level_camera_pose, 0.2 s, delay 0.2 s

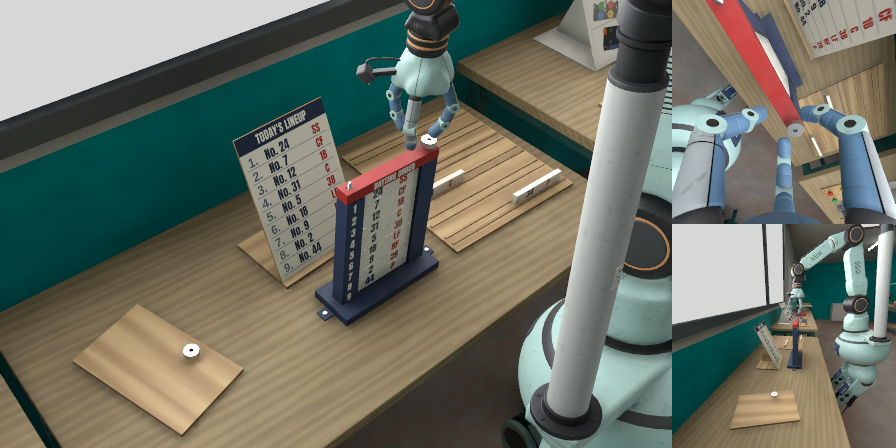R 151 713 969, 0 100 0, 32 0 95, 43, tips 0 -30 146, 25 14 147, -25 15 146. Base. Camera 1036, 2 69 72, 100 -3 0
R538678492500600500532500595043t500500500i500500500m500500500 B500500500

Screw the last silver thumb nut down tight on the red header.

R519678477501600499478501598043
